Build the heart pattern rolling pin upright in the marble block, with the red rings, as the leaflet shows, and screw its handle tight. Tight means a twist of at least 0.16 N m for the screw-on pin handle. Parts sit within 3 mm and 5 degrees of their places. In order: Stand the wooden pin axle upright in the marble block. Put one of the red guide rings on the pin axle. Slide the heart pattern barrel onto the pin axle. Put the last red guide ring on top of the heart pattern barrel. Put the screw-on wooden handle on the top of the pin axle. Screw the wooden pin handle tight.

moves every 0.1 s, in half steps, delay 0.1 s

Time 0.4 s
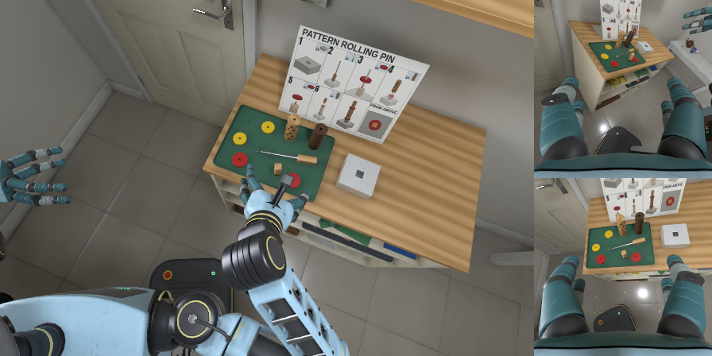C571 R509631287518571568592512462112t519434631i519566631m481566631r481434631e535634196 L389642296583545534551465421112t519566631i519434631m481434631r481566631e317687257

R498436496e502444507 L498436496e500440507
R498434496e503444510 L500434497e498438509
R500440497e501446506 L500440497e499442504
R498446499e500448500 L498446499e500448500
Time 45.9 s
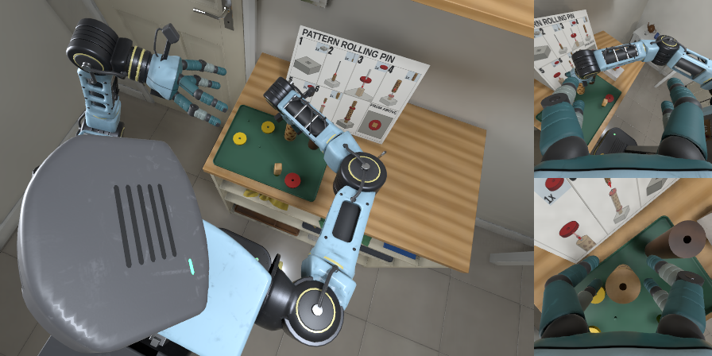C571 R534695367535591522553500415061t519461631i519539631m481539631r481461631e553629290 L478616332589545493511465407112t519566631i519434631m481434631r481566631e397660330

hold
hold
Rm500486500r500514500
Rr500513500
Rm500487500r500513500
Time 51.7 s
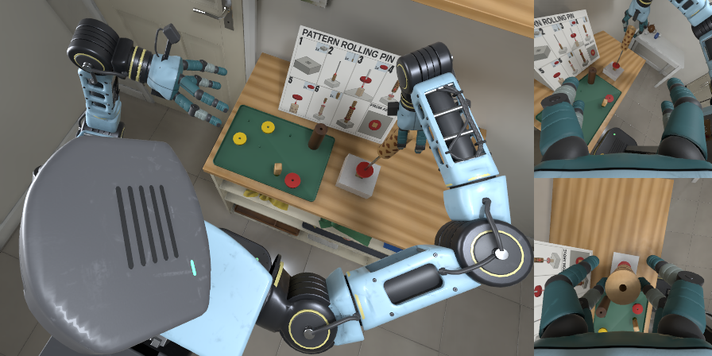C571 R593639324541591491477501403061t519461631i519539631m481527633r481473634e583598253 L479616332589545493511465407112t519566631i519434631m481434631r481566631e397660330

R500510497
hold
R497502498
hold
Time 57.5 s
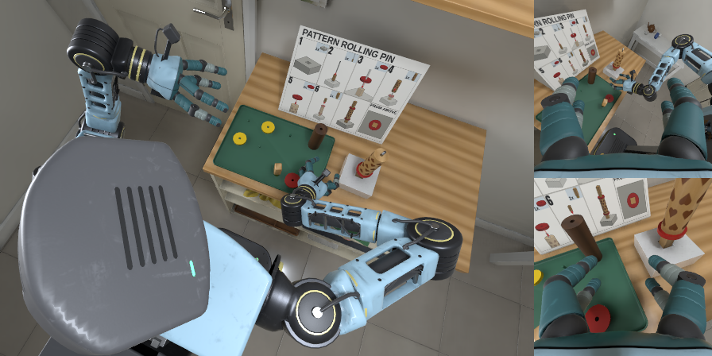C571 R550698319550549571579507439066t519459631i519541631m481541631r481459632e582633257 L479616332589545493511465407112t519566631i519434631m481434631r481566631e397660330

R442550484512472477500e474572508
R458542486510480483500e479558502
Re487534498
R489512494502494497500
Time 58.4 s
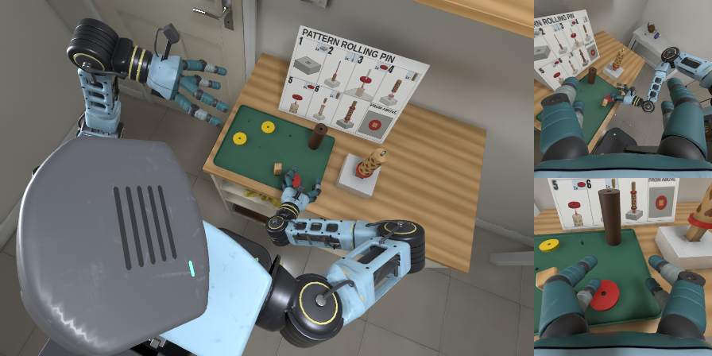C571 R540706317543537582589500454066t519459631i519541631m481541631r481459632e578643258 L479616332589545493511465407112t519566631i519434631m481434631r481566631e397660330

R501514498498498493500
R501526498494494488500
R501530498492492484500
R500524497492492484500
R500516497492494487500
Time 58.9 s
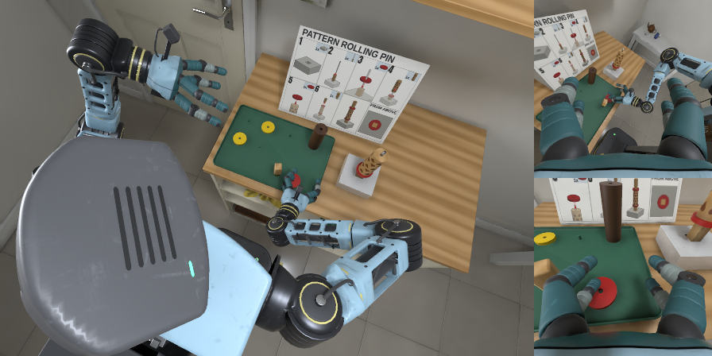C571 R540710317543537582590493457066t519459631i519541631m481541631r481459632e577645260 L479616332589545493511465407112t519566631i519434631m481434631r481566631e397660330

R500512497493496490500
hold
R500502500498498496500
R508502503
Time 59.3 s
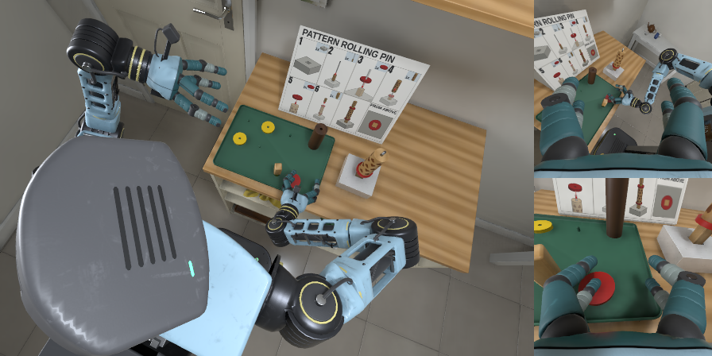C571 R540712317543537582590486459066t519459631i519541631m481541631r481459632e576645261 L478616332589545493511465407112t519566631i519434631m481434631r481566631e397660330

R517502508r500500499
R525502514
R528502516
R530502517
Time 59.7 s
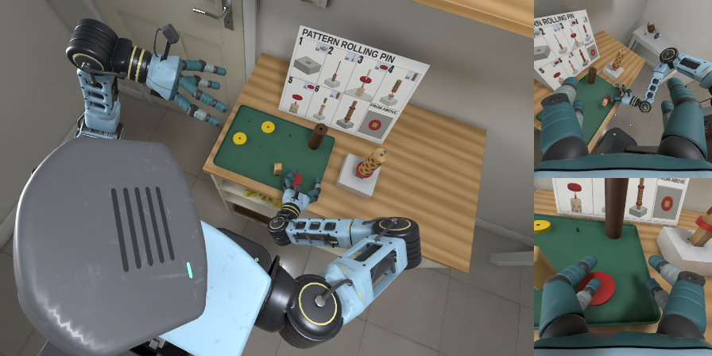C571 R542712318543537582590486460066t519459631i519541631m481541631r481458631e577644260 L478616332589545493511465407112t519566631i519434631m481434631r481566631e397660330

R531502516
R528502516r500501501
R529502514
R528502516
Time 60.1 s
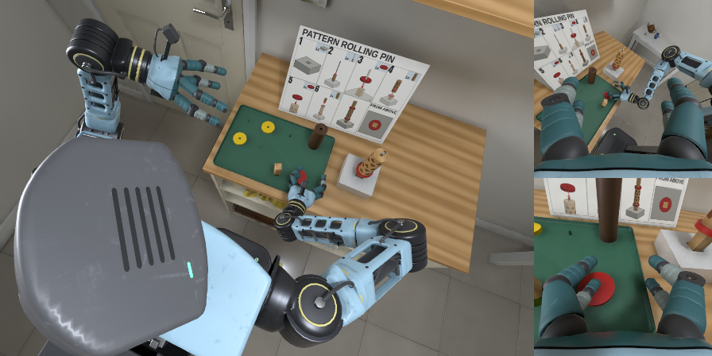C571 R547712321542537582590486460066t519459631i519541631m481541631r481458631e579641259 L478616332589545493511465407112t519566631i519434631m481434631r481566631e397660330

R526498515
R514486511500502500500
R498472506500502503500
R476472509506506509500
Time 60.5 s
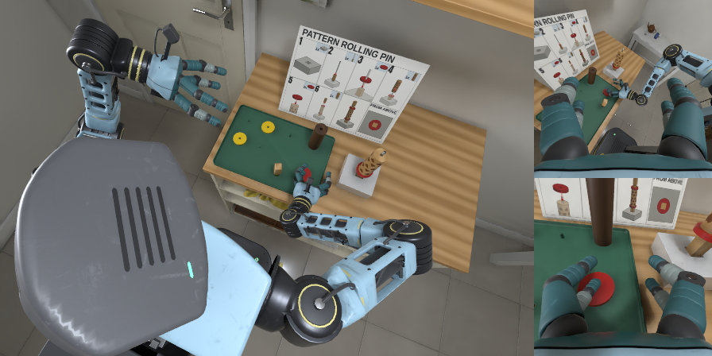C571 R551711324543538582590486459066t519459631i519541631m481541631r481459631e580639258 L479616332589545493511465407112t519566631i519434631m481434631r481566631e397660330

R459484514508508516500
R452498517511508518500
R458504516510508517500
R473504510
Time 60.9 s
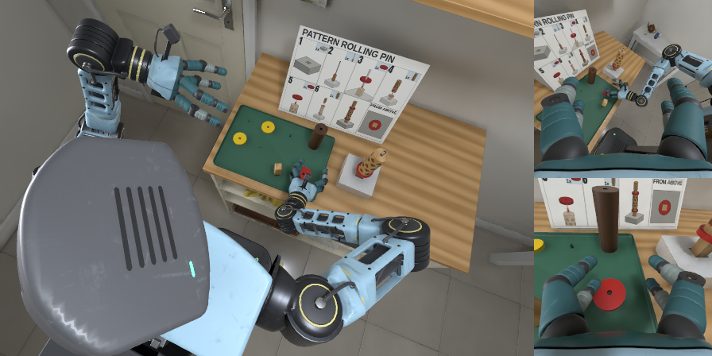C571 R545709326543538582589496455066t519459631i519541631m481541631r481459631e577642261 L478616332589545493511465407112t519566631i519434631m481434631r481566631e397660330

hold
hold
hold
R496512495502500501500
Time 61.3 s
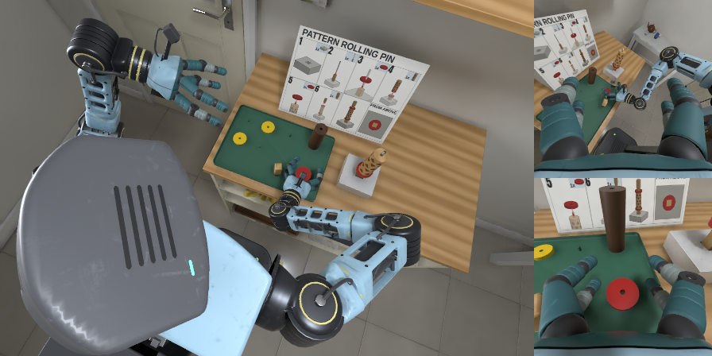C571 R542709327543538582589499454066t519459631i519541631m481541631r481459631e576643262 L479616332589545493511465407112t519566631i519434631m481434631r481566631e397660330

R494524495
R494532495
R496532495
R498522496
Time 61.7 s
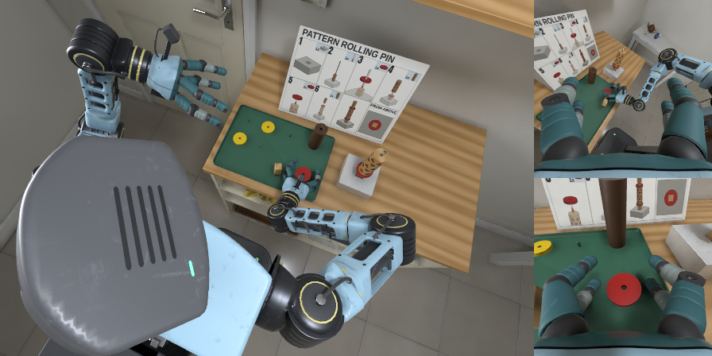C571 R542713327543537582588500453066t519459631i519541631m481541631r481459631e575645262 L478616332589545493511465407112t519566631i519434631m481434631r481566631e397660330

R498512496500498500500
hold
hold
hold
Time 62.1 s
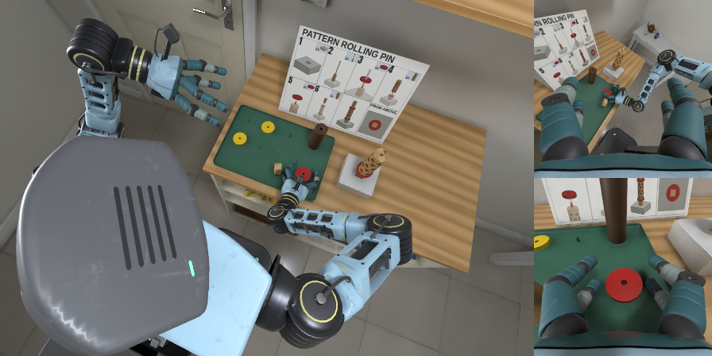C571 R541715327543537582589500454066t519459631i519541631m481541631r481459631e574647262 L478616332589545493511465407112t519566631i519434631m481434631r481566631e397660330

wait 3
R501500498
hold
hold
Rm500499500r500514500
Rm500483499
Rr500515499
Rr500516498
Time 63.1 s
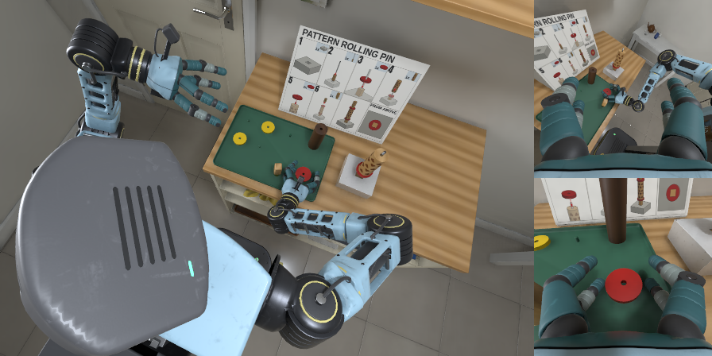C571 R542715327543537582589500454066t519459631i519541631m481536631r481468632e574647262 L478616332589545493511465407112t519566631i519434631m481434631r481566631e397660330

Rr500518497
hold
hold
Rm500488499r500515497
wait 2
R501486498
R504472498500502500500
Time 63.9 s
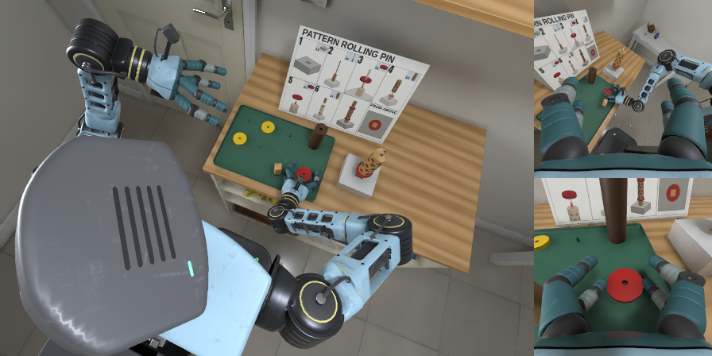C571 R542715327543537582589500454066t519459631i519541631m481536632r481470632e574647262 L478616332589545493511465407112t519566631i519434631m481434631r481566631e397660330

R514454498500506500500
R528440493498512499500
R546424492497516498500
R560410490496520495500
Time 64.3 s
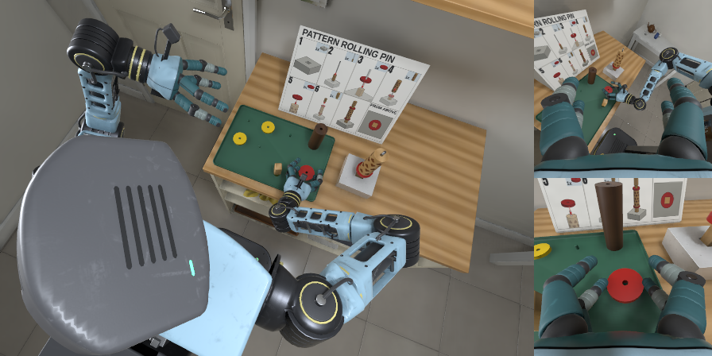C571 R544709327545538581587500451066t519459631i519541631m481536632r481470632e577643261 L479616332589545493511465407112t519566631i519434631m481434631r481566631e397660330

R568400493496522495500e537436468
R569394494497524498500
R566390499498526499500
R563388502500526500500
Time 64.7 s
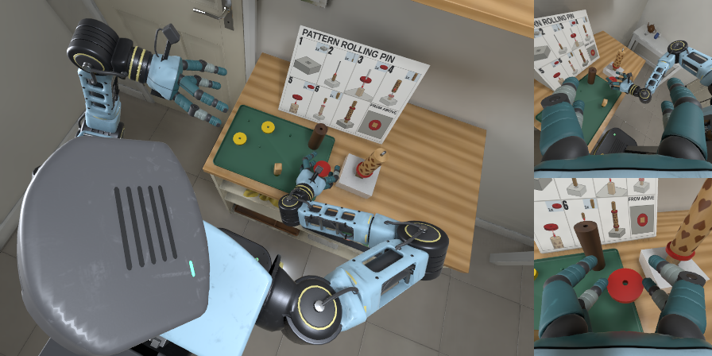C571 R556691325556539573580497440066t519459631i519541631m481537632r481470632e585631253 L479616332589545493511465407112t519566631i519434631m481434631r481566631e397660330

R561388506502528501500
R561388506503528502500
R562388507503528502500
R566390505503530502500
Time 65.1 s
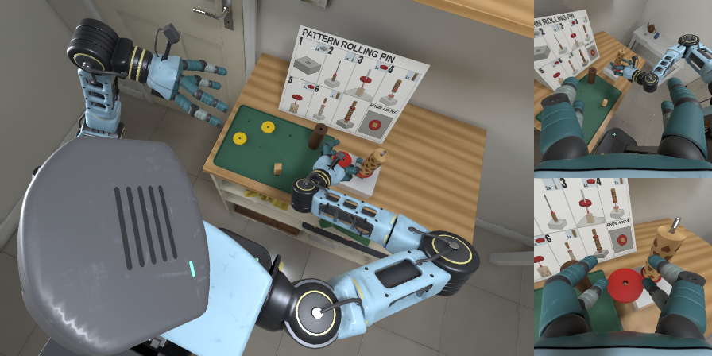C571 R567672326566540563570498428066t519459631i519541631m481537632r481470632e588623247 L479616332589545493511465407112t519566631i519434631m481434631r481566631e397660330

R575398504504532501500
R583410500504534501500
R585440494504532498500
R580470490504528498500
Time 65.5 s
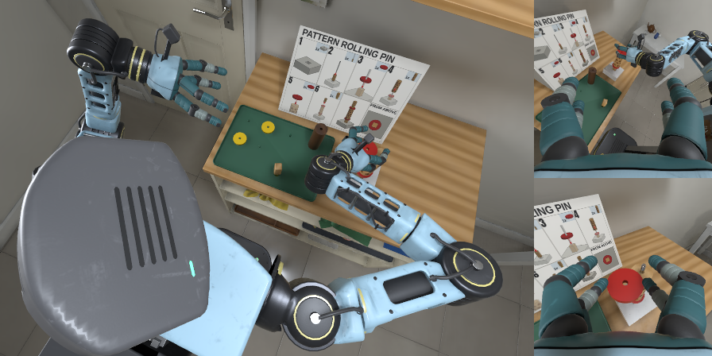C571 R580656326576540551555500417066t519459631i519541631m481537632r481470632e589617243 L479616332589545493511465407112t519566631i519434631m481434631r481566631e397660330

R557502490502520497500
R533520492502514497500
R512522494
hold
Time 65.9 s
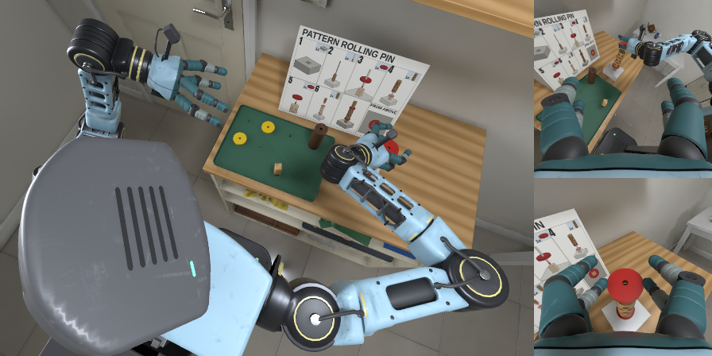C571 R590656325582538542545501411066t519459631i519541631m481537632r481470632e589618242 L479616332589545493511465407112t519566631i519434631m481434631r481566631e397660330

hold
hold
hold
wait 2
R497502500
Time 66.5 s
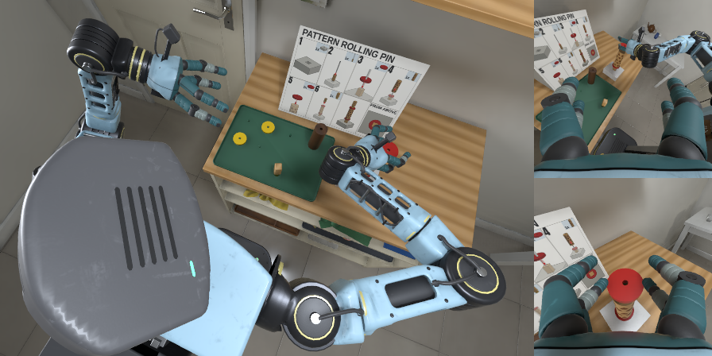C571 R590657325583538542544501410066t519459631i519541631m481537632r481470632e589618242 L479616332589545493511465407112t519566631i519434631m481434631r481566631e397660330

R493504502498500499500
R494506501
hold
R498506499
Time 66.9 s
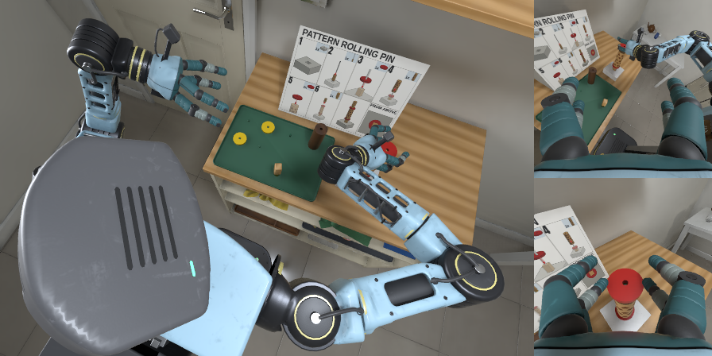C571 R590658325583538541544500410066t519459631i519541631m481537632r481470632e588619243 L479616332589545493511465407112t519566631i519434631m481434631r481566631e397660330

R498508499
R498510499
R498512499
R497512498
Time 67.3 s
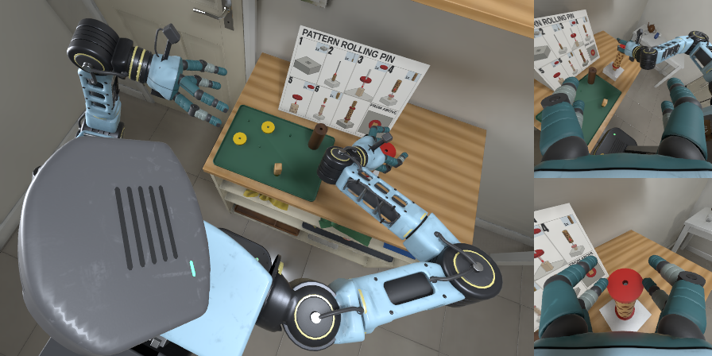C571 R590659325583538541544500410066t519459631i519541631m481537632r481470632e588619244 L479616332589545493511465407112t519566631i519434631m481434631r481566631e397660330

R497512498
R498512496
R500514497
R500514497
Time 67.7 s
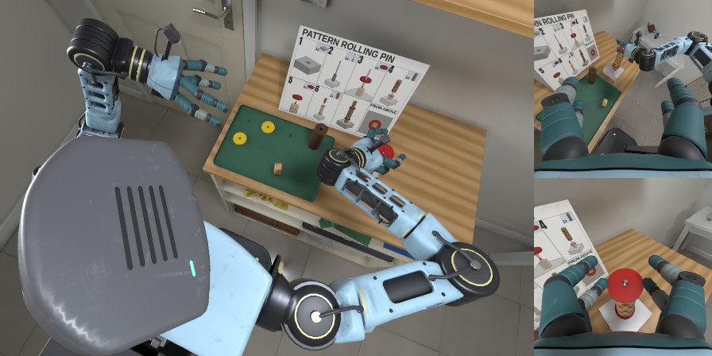C571 R590661325583538541544500410066t519459631i519541631m481537632r481470632e588620244 L479616332589545493511465407112t519566631i519434631m481434631r481566631e397660330

R498514499
hold
R498504499
hold
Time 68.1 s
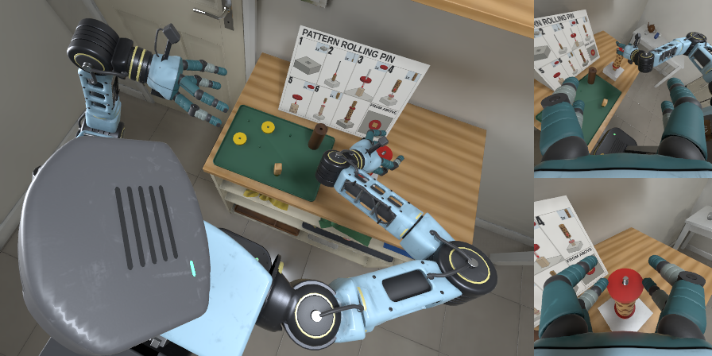C571 R590664325583538541544500410066t519459631i519541631m481537632r481470632e588621244 L479616332589545493511465407112t519566631i519434631m481434631r481566631e397660330

hold
Rm500493500r500508499
R497498498m500499500r500501500
R488492493t500498500i500502500m500502500r500498500
R475486486t500499500i500501500m500502500r500498500
R458476479500502503500t500501500e500486510
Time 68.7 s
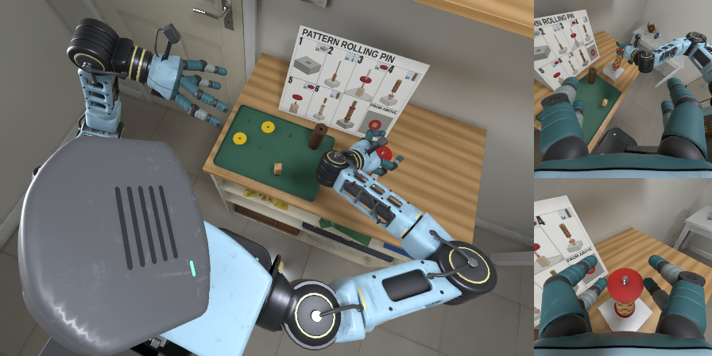C571 R588663325583538541545500410068t519458631i519542631m481539632r481468632e588621245 L479616332589545493511465407112t519566631i519434631m481434631r481566631e397660330

R448472473502504507500t500501500i500499500m500502500r500497500
R447478480504510518500m500502499r500490499
R452492491507516530500r500491499
R456506502507522538500
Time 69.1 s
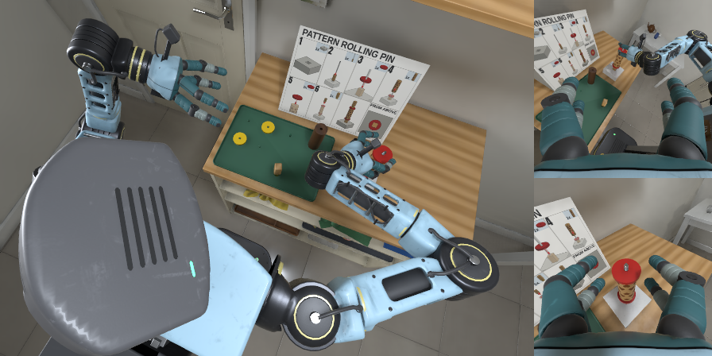C571 R580660321581544539540506409066t519459631i519541631m481540631r481461632e588619247 L478616332589545493511465407112t519566631i519434631m481434631r481566631e397660330

R455516506508524539500
R454520508508526539500r500499500
R451524508508528539500
R448528509508528539500
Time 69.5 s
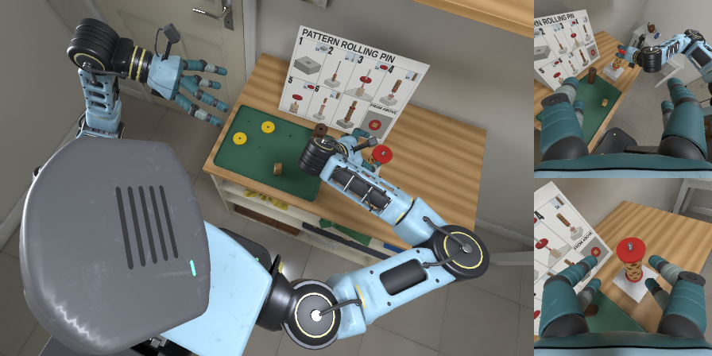C571 R572663323574560530523518404066t519459631i519541631m481541631r481459631e586621254 L479616332589545493511465407112t519566631i519434631m481434631r481566631e397660330

R444532508506528539500
R440534510507528538500
R437536510507528538500e479506542
R436538509507530538500e481496538
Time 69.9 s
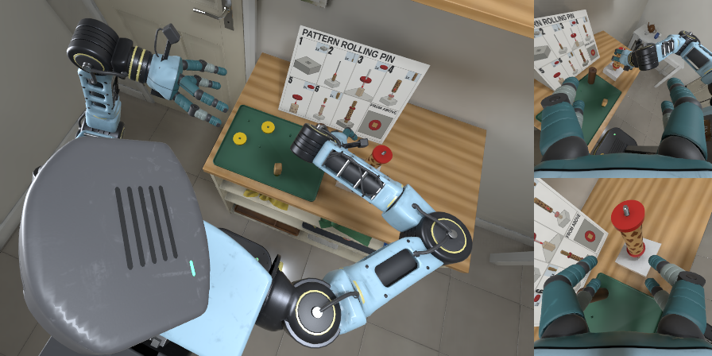C571 R563669324565573521505524403066t519459631i519541631m481541631r481459631e583624259 L479616332589545493511465407112t519566631i519434631m481434631r481566631e397660330

R434538508505530536500e478494539
R432540507504530538500e480506533
R430540507504530538500e480516530
R428542506504530538500
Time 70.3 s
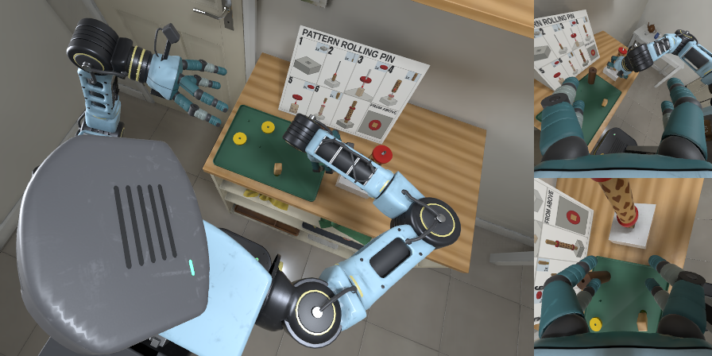C571 R552676326551585514482526405066t519459631i519541631m481541631r481459631e580623266 L478616332589545493511465407112t519566631i519434631m481434631r481566631e397660330

R426542505504530538500
R425544504502530537500
R423546502502530537500
R422546501502530537500
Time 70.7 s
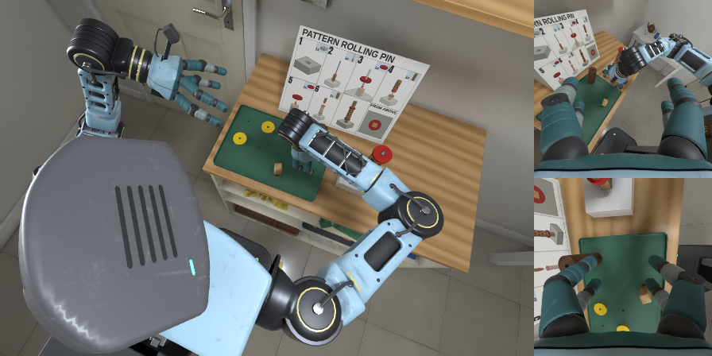C571 R537685327531595507457520412066t519459631i519541631m481541631r481459631e575630271 L478616332589545493511465407112t519566631i519434631m481434631r481566631e397660330

R422546501501532538500
R424548498500530537500
R430548497498530536500
R441544496497526530500
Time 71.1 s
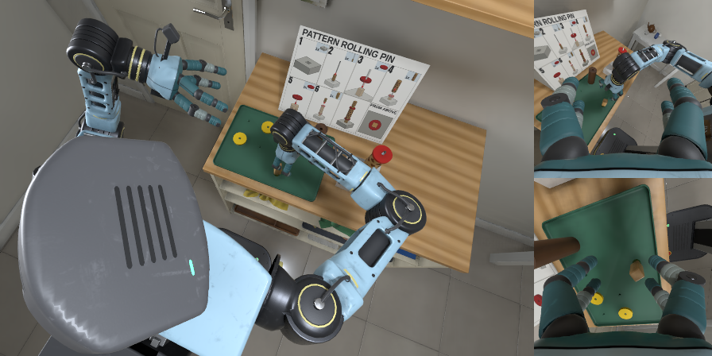C571 R524693327511599503439509422066t519459631i519541631m481541631r481459631e572637272 L478616332589545493511465407112t519566631i519434631m481434631r481566631e397660330

R455538496496522525500
R472524497
R487512498498506509500
hold
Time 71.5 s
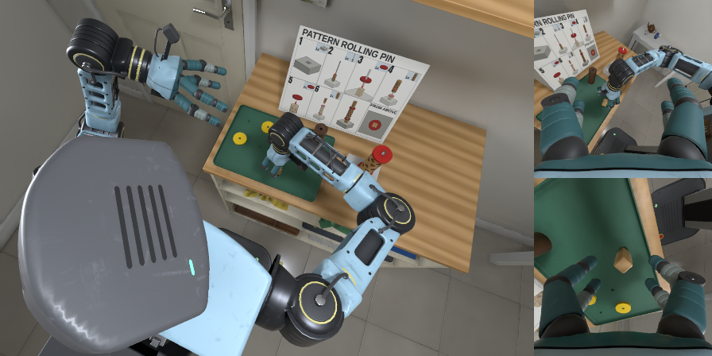C571 R517698327501600500431501428066t519459631i519541631m481541631r481459631e570641272 L478616332589545493511465407112t519566631i519434631m481434631r481566631e397660330

R500500497
hold
hold
R501512498t500512500i500488500m500488500r500512500
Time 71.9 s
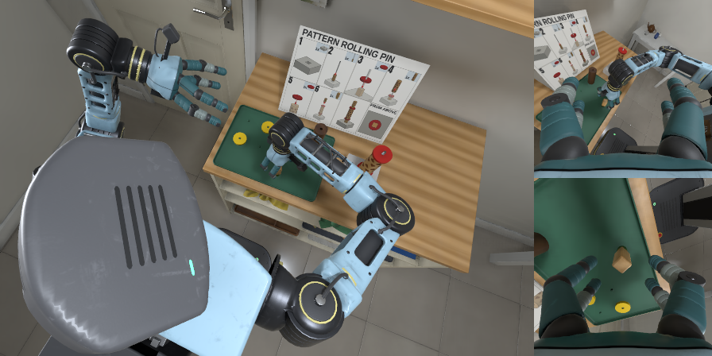C571 R517699327500600500431500428066t519459631i519541631m481541631r481459631e570642272 L478616332589545493511465407112t519566631i519434631m481434631r481566631e397660330

R502524497500498500500
R502532497t500512500i500488500m500488500r500512500
R502532497t500512500i500488500m500488500r500512500
R501530498t500504499i500494499m500494499r500506499
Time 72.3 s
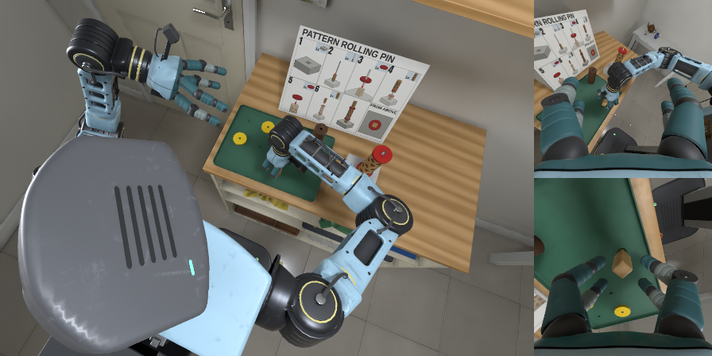C571 R518703327500600499431500427038t519474631i519528631m481527631r481472631e570643271 L478616332589545493511465407112t519566631i519434631m481434631r481566631e397660330

R501528498t500514496i500479494m500478493r500522493
Rt500502499i500497499m500496499r500504499
R501510498t500512497i500483495m500482494r500518494
R500502497t500496502i500504503m500505503r500496503
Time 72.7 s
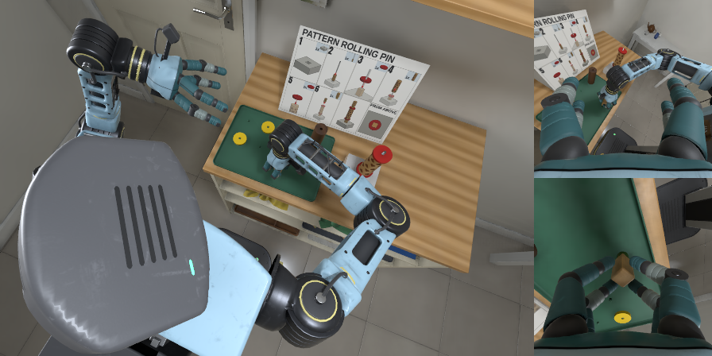C571 R518707327500600500431500427019t519482629i519517629m481515629r481484629e569645271 L478616332589545493511465407112t519566631i519434631m481434631r481566631e397660330

Rt500505499i500492498m500492498r500508498
Rt500495502i500508503m500510503r500491503
Rm500508502
Rt500501502i500500503m500501503r500499503
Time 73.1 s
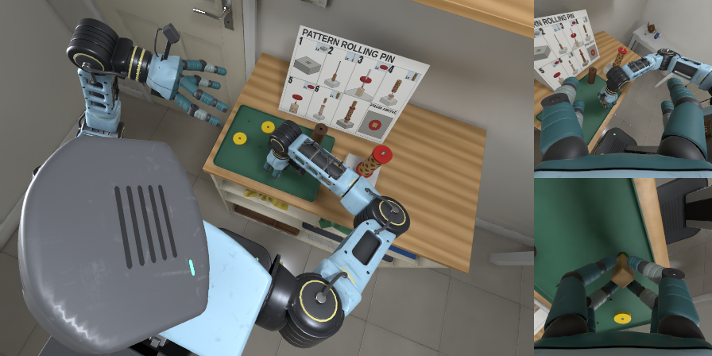C571 R518707327500600500431500427016t519483630i519515629m481514629r481486629e569645271 L478616332589545493511465407112t519566631i519434631m481434631r481566631e397660330

Rt500503501i500498501m500498501r500502501
Rt500504500i500496500m500496500
Rt500505500i500495500m500495500r500505500
Rt500505500i500495500m500495500r500505500
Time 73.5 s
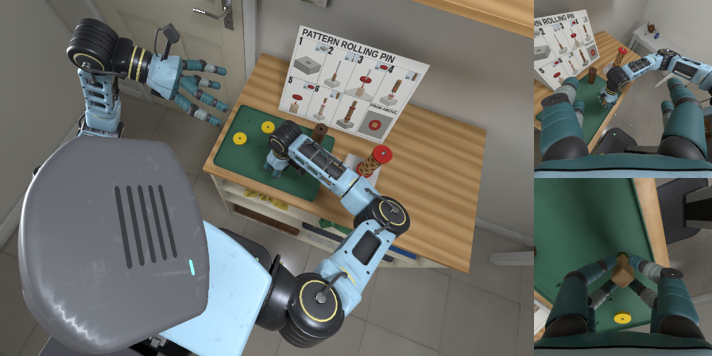C571 R518707327500600500431500427013t519485631i519515631m481515631r481485631e569645271 L478616332589545493511465407112t519566631i519434631m481434631r481566631e397660330

Rt500505500i500495500m500495500r500505500
Rt500505500i500495500m500495500r500505500
Rt500505500i500495500m500495500r500505500
Rt500505500i500495500m500495500r500505500
